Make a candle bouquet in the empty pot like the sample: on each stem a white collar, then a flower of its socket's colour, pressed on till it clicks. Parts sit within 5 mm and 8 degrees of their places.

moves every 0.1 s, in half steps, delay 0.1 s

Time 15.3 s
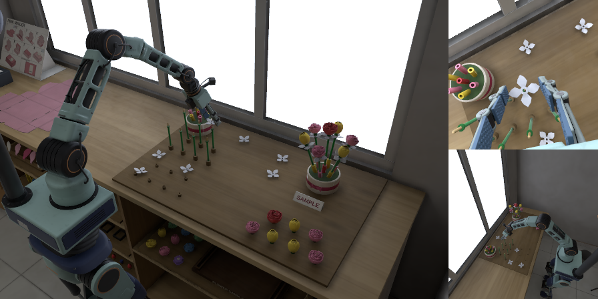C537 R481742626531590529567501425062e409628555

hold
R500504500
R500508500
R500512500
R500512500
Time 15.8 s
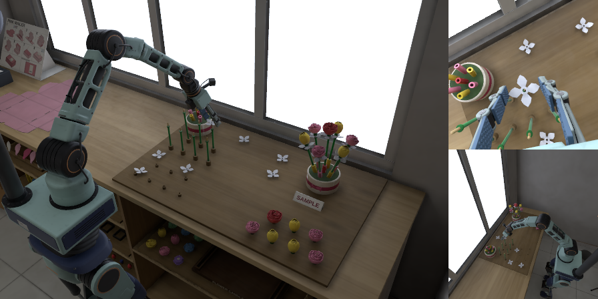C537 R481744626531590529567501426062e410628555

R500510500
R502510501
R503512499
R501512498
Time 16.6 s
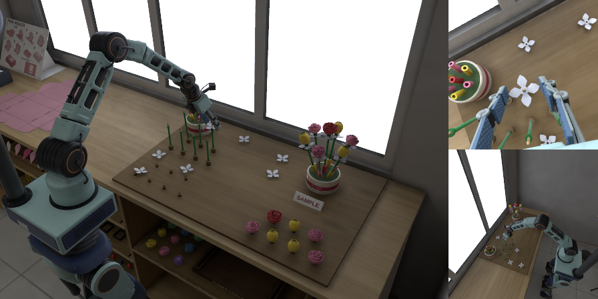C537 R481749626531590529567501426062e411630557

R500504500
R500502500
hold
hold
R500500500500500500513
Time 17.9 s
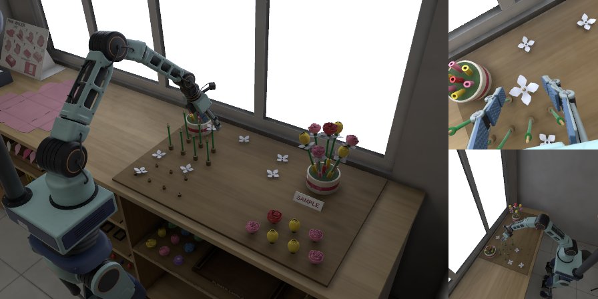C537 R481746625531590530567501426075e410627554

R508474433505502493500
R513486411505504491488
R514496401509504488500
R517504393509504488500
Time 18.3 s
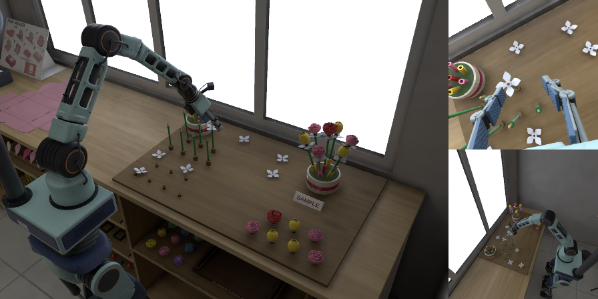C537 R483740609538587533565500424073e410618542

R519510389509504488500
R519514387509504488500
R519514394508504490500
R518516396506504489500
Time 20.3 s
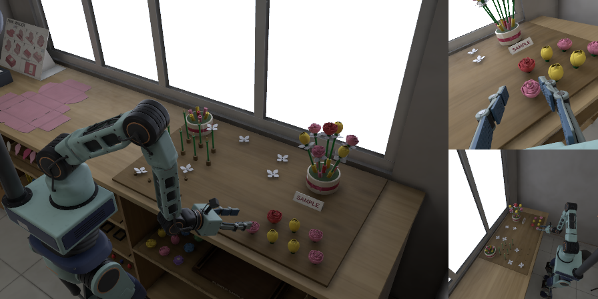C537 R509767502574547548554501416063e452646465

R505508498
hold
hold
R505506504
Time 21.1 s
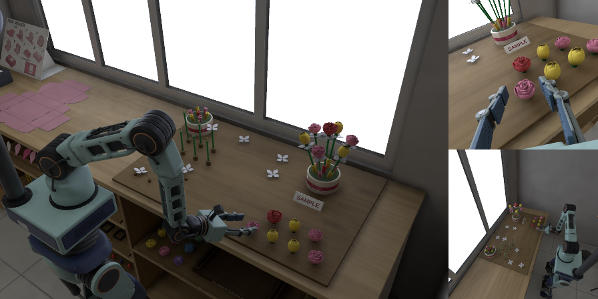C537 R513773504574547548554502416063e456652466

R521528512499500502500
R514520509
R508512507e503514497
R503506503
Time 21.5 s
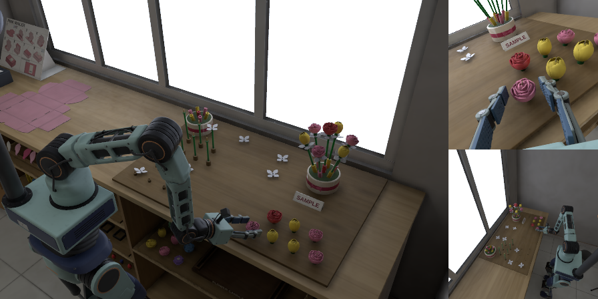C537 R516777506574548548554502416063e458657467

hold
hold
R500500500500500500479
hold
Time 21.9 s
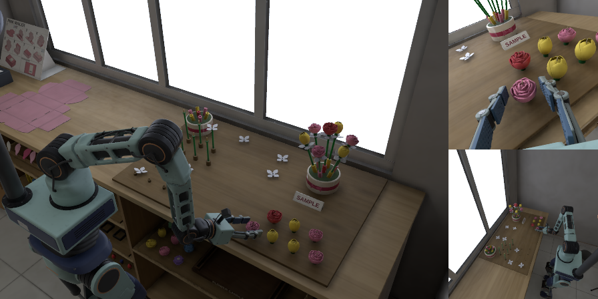C537 R516778506574548548554502416063e458657467

hold
hold
hold
hold
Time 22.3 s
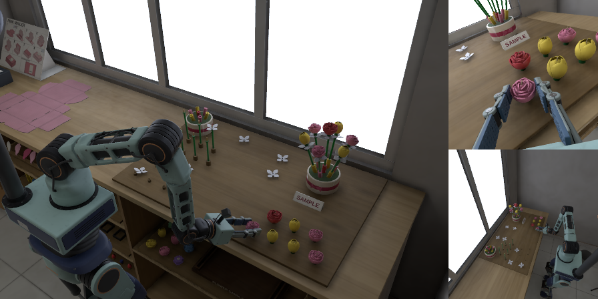C537 R516778506574548548554502416046e458657467

R500500500500500500495
hold
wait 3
R500492500500500500504
R499480502
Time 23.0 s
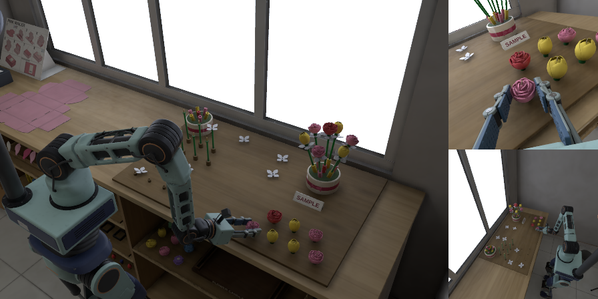C537 R516778506574548548554502416046e458656467

R496464509500498500500
R494452521500496500500
R489446545500494500500
R482446570500490500500
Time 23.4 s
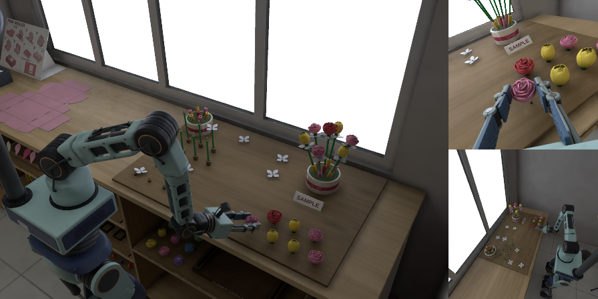C537 R515769510573548549555502417046e454647470

R476450585500488500500
R473454594500486500500
R471456600500486500500
R471458600500486500500
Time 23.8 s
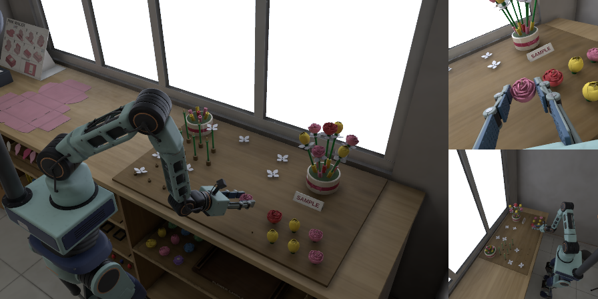C537 R509757531567548556563501423046e451637481

R471462600500486500500
R471464600500486500500
R470466602500486500500
R469466604502484501500
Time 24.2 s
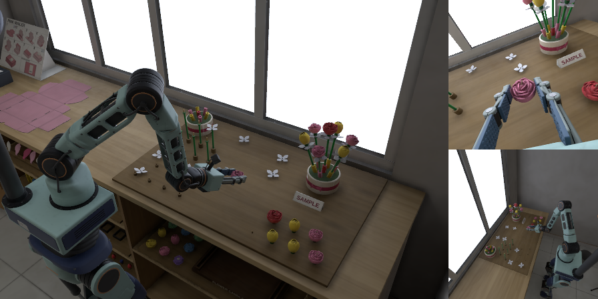C537 R503750550562548562570501429046e447630492

R471468605502484501500
R472470601499486502500
R472470603500486500500
R469472604500486500500
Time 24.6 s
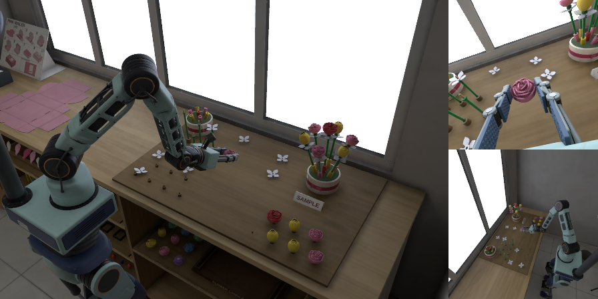C537 R496743573554549568578502437046e443625503

R470476602500488500500
R469478604500488500500e489494541
R468480606500486500500
R469482604500486500500
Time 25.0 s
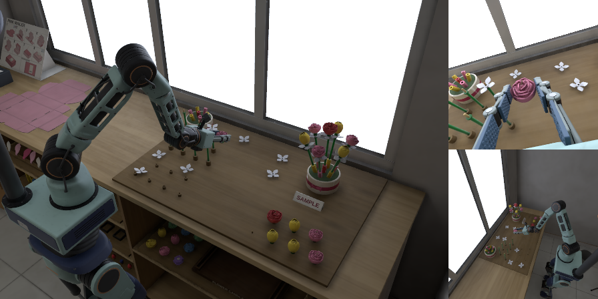C537 R488738599546549574584501446046e440624512

R468486606500486500500
R469490604500486500500
R474504586500488500500
R482514564500492500500
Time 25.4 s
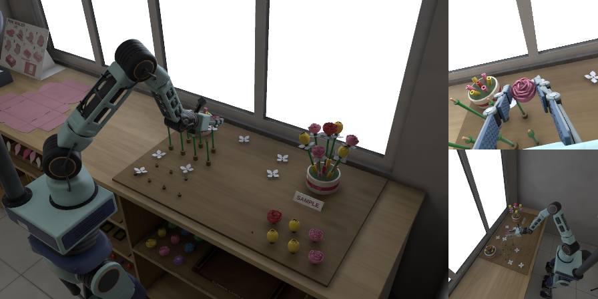C537 R482736619540550577589501454046e439627523

R490520537
R495518513502498501500
R497510501
hold
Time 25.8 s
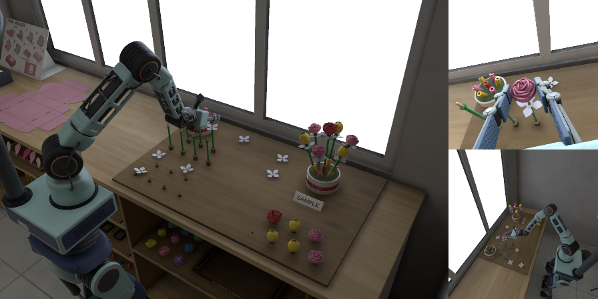C537 R480740626537549579590502457046e441631526

R500500500
hold
hold
R502504501499500504500
R502508501498500506500
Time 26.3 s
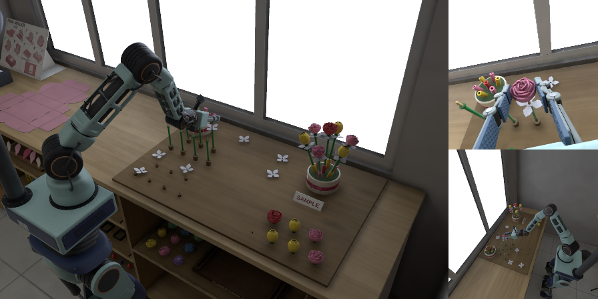C537 R480740626537549579590502457046e441631526

R503510499
R500510500
R500512500
R500512500
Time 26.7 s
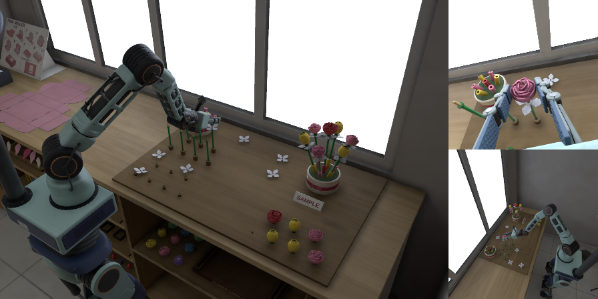C537 R480742626536551578590504457046e442632526

R500510500
R500510500
R500512500
R500512500
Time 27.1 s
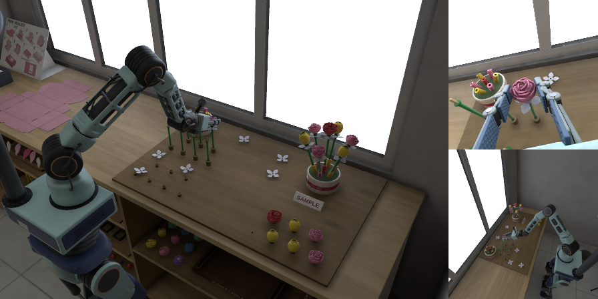C537 R480745626536551578590504457046e443634527

R500512500497500501500
R499516497
R497520497
R497524497
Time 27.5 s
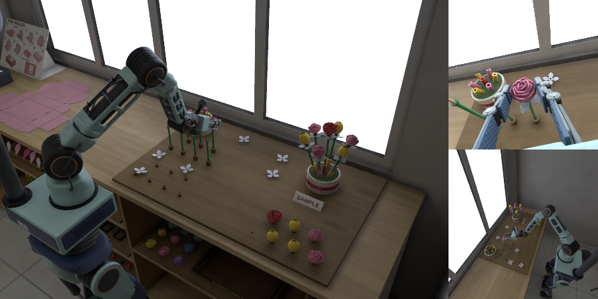C537 R481745626536550579590503457046e444635528

R497530497
R497534497494500504500
R497536497
R502504501500500500500
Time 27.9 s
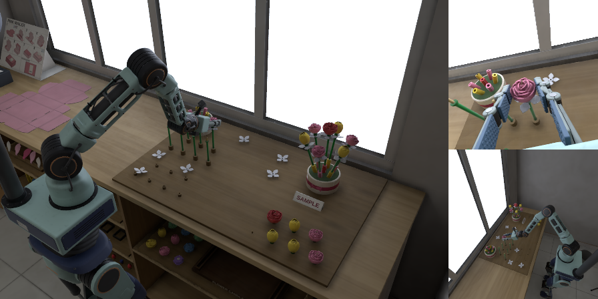C537 R481745626537549579590503457046e444636528

hold
R501504503
hold
hold
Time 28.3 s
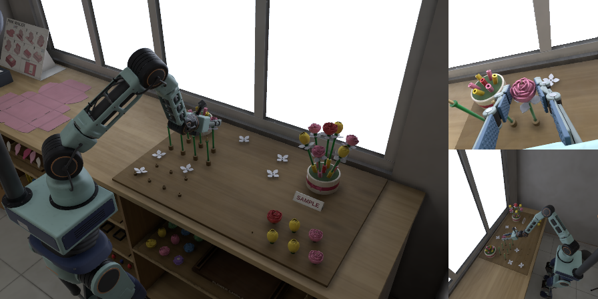C537 R481745627537549579590503457046e444636528

hold
R500494500
R500484500
R500464500
R501450503
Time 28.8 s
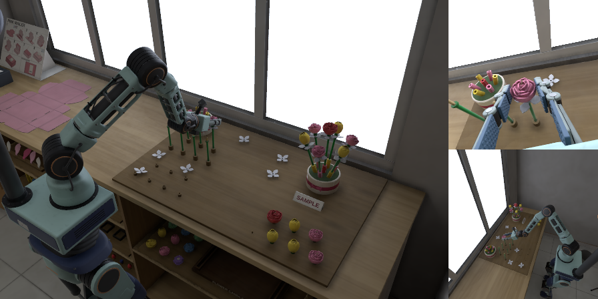C537 R481743627536549579590503457046e442633527

R502442511499500502500
R503440525497500503500
R504440546496500505500
R504442568493500508500
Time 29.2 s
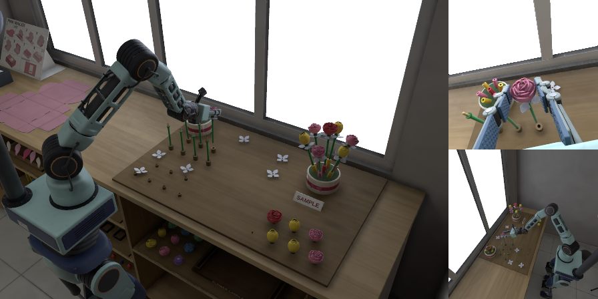C537 R482730630536551578590503457046e436625525

R506448586492502510500
R506454596492502510500
R507462601492502510500
R507470601492502510500
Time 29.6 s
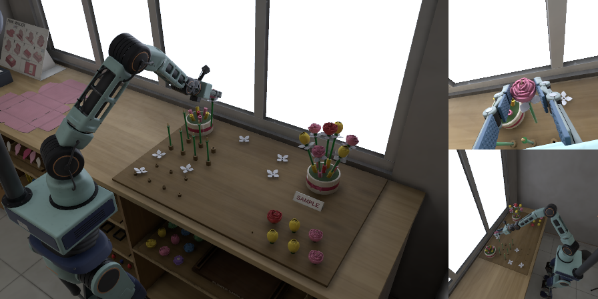C537 R483720650532559574589507455046e431627535

R507476601493502508500
R504480607493502508500
R503490606492502510500
R501502599492502510500
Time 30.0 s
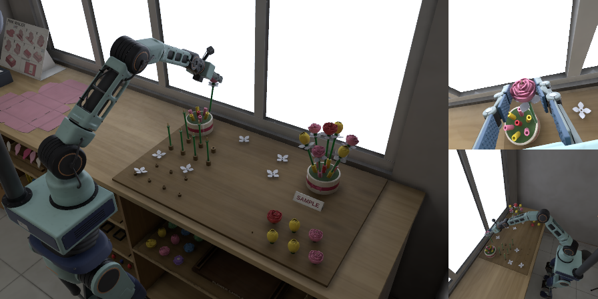C537 R484715672528566569588511454046e428639553

R498518578495502507500
R494528555499502504500
R496526528500500500500
R497518507500500500500
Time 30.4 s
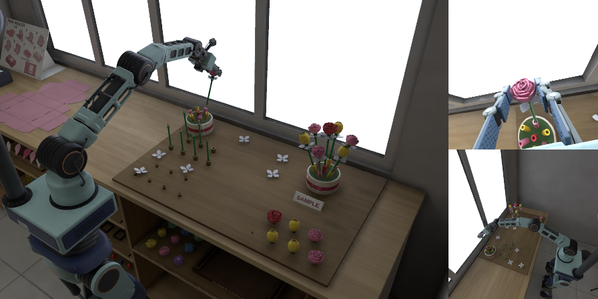C537 R483719688526571566587513452046e426655564

R498510499
hold
hold
hold
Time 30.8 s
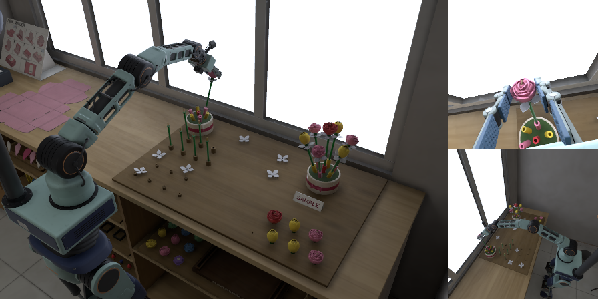C537 R483721688525571566587513452046e426655565

R500500500
R500504500
R497508501
R498510499
R496510499
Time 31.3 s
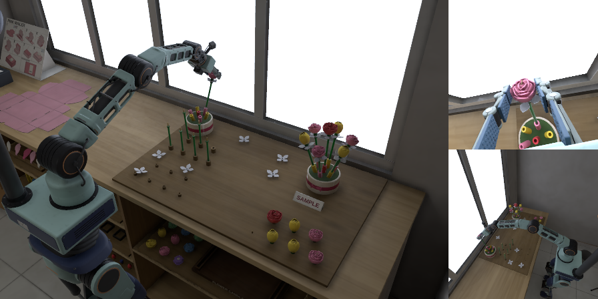C537 R483722688525571566587513452046e426655565

R497510497
R499508497
R499510497
R497510497
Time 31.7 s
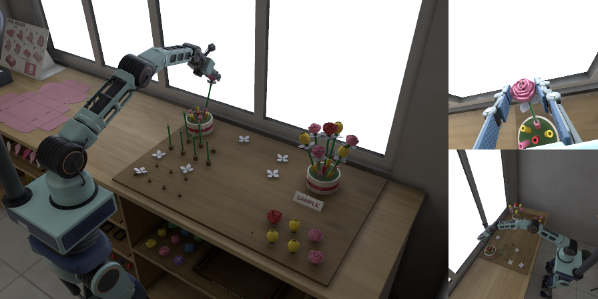C537 R482724687525571566587513452046e426655565

R496510499
R497508497
R497510497
R499510497
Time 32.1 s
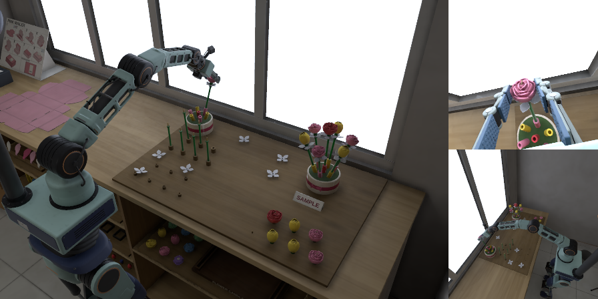C537 R481727687525571566587513452046e426655564

R498510499
R496510499
R497510497
R497510497
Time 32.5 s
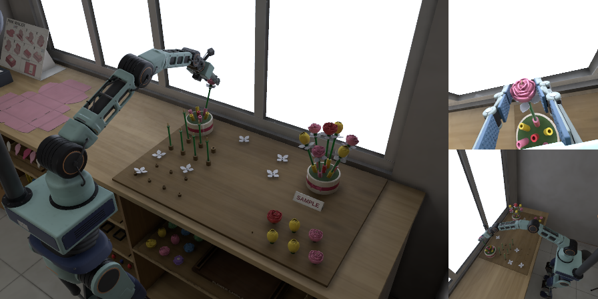C537 R481729686525571566587513452046e426655564

R499508497
R498508499
hold
hold
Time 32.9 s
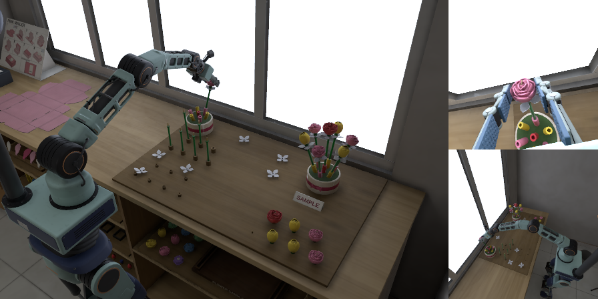C537 R480730686525571566587513452046e426655564

hold
R500502500500500500517
hold
hold
hold
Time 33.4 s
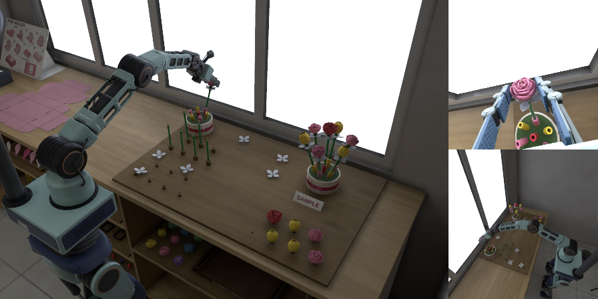C537 R480731686525571566587513452060e426655564

hold
hold
R499496497
R497490492
R495478485
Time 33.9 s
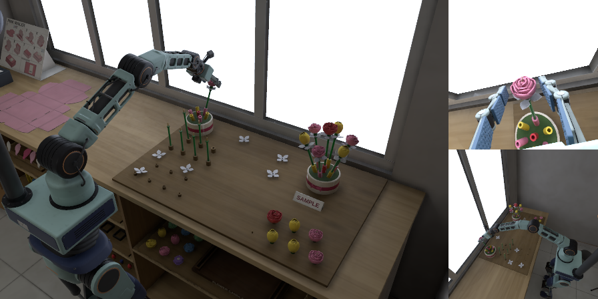C537 R480730686525571566587513452064e426653564

R493470478
R498468467
R504478455497504501500
R518496442496508500514
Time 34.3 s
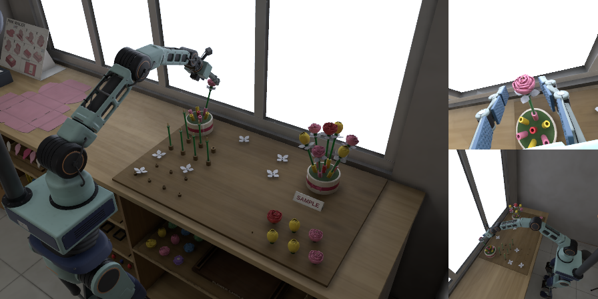C537 R479724680526570566587513452064e426644558

R529520434494510500500
R542540430492512499500
R547554432492512499500
R550564436492514499500
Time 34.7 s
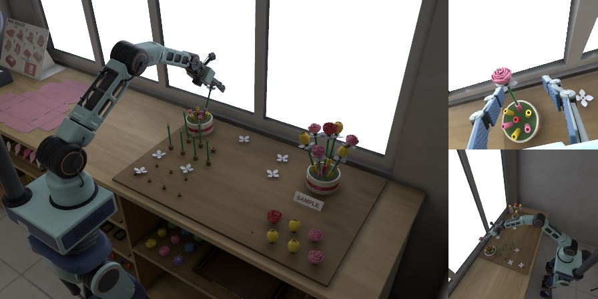C537 R487729665531573560582510444078e426639554

R551570440492514499500
R548572448492514499500
R550574448492514499500
R550578453492514499500
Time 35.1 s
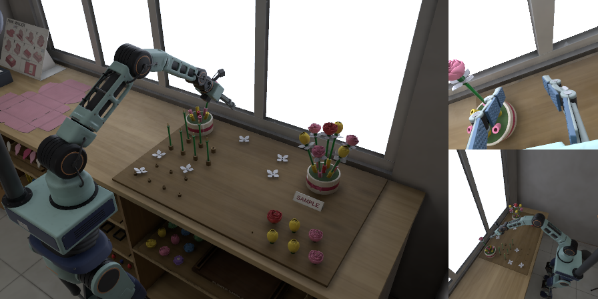C537 R498745653538576552576507436078e429645556

R551580457492514499500
R544580468492512499500
R538574478494510498500
R531562486494508498500
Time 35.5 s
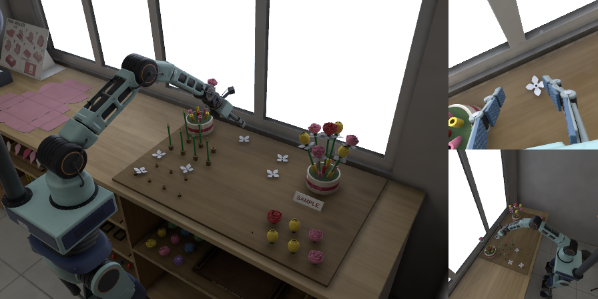C537 R508762644543579544570502428078e432657561

R521542495
R508522501
R504510500500502500500
hold
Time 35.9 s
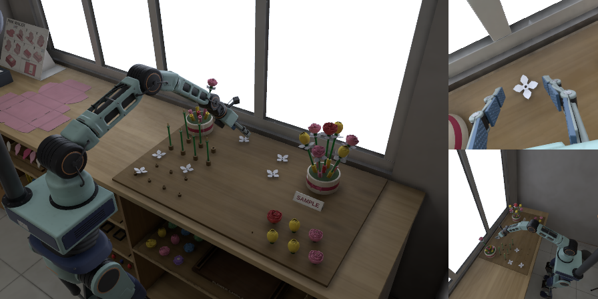C537 R512770643544580541568501427078e433663563

hold
hold
R501506503
R504514506
R507526509501500498500
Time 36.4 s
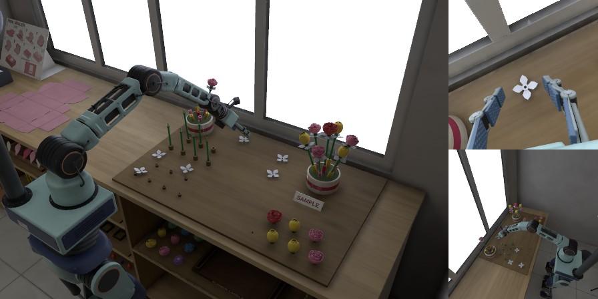C537 R512771644544580541567501426077e433664563

R511532511
R511534511
R510528508
R506522507
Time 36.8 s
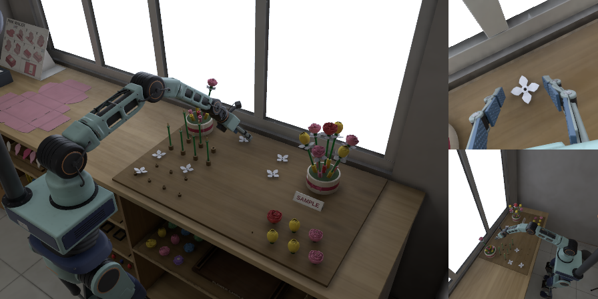C537 R515778646545579541567500426078e435673565

R503512503
R502506501
hold
hold
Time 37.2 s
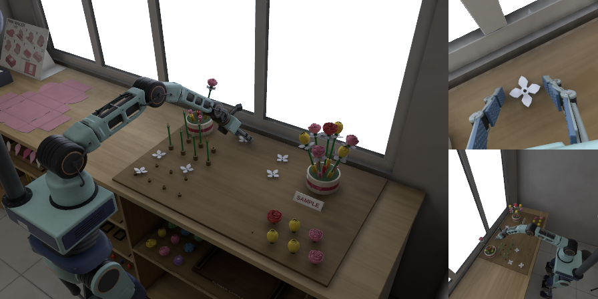C537 R515781647545579541567500426078e435675565

R500500500500500500482
hold
hold
hold
